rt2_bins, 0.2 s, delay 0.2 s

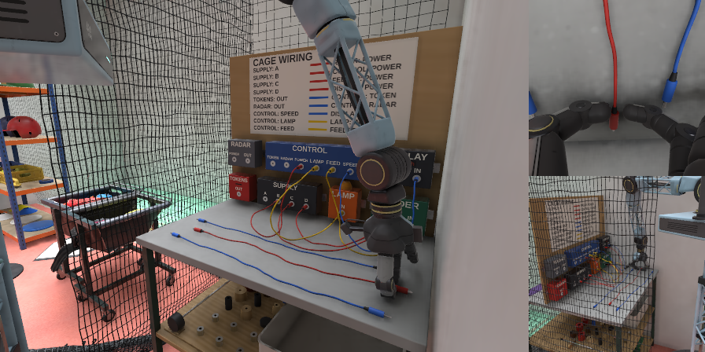R 712 -69 4, 13 -8 -99, 83 56 6, 14, tips 0 -20 157, 30 125 157, 0 18 160, -30 123 158. Base. Camera 228 -478 390, 38 90 -22, 92 -39 0

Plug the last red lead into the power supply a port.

0 128 128 128 128 128 128 236 128 130 128 128 128 128 128 126 128 128 128 128 128 128 128
